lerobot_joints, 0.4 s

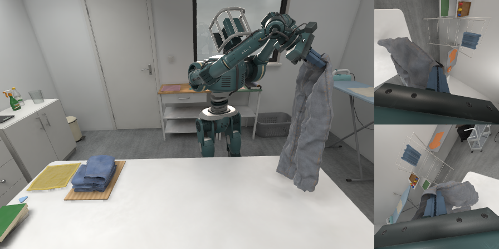R joints 104 16 -57 54 93 -73 -153, 646 -29 673, 48 67 -56, 40 -74 -54, 2. L joints 149 8 -113 84 100 -102 9, 478 98 676, 56 51 -65, 49 43 76, 2. Torso joints 494. Base. Camera 1082 -734 803, -82 34 -46, 40 91 -4
{"right_j1.pos": 104.0, "right_j2.pos": 16.3, "right_j3.pos": -57.4, "right_j4.pos": 53.7, "right_j5.pos": 92.9, "right_j6.pos": -73.1, "right_j7.pos": -153.1, "right_grip.pos": 2, "left_j1.pos": 149.4, "left_j2.pos": 8.2, "left_j3.pos": -112.9, "left_j4.pos": 83.6, "left_j5.pos": 100.5, "left_j6.pos": -101.7, "left_j7.pos": 9.1, "left_grip.pos": 2, "t1.pos": 494.2, "forward.pos": 0.0, "left.pos": 0.0, "turn_left.pos": 0.0}

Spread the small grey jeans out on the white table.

{"right_j1.pos": 101.1, "right_j2.pos": 21.4, "right_j3.pos": -57.7, "right_j4.pos": 60.1, "right_j5.pos": 93.9, "right_j6.pos": -75.7, "right_j7.pos": -150.5, "right_grip.pos": 1, "left_j1.pos": 147.5, "left_j2.pos": 5.6, "left_j3.pos": -111.1, "left_j4.pos": 83.3, "left_j5.pos": 105.6, "left_j6.pos": -101.4, "left_j7.pos": 13.4, "left_grip.pos": 0, "t1.pos": 493.9, "forward.pos": -0.1, "left.pos": -0.1, "turn_left.pos": 0.0}
